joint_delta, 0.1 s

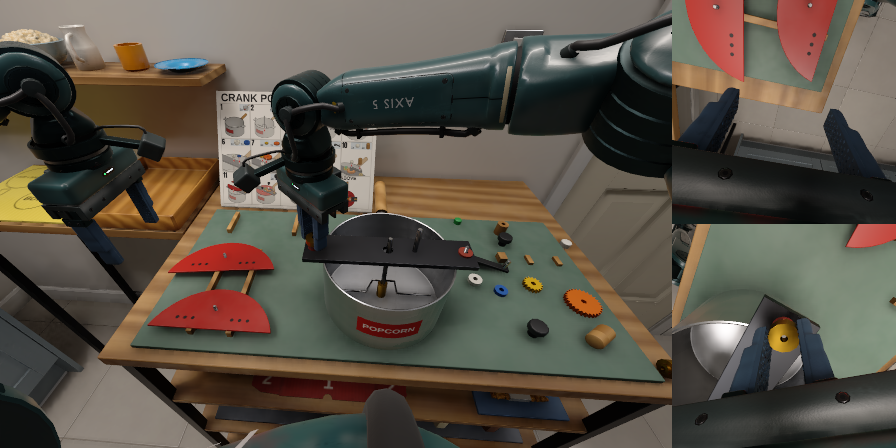R joints 112 -6 -107 74 -63 78 -65, 434 102 1000, 0 1 -100, 66 75 0, 25. L joints 138 77 -126 117 -76 95 -48, 364 360 1032, 0 -1 -100, -100 -8 0, 78. Torso joints 375. Base. Head 9 41. Camera 112 13 1312, 75 12 -65, 16 -99 0

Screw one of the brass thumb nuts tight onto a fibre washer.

R522493462500540472752475 L499499499499499498500500 T501 B500500500
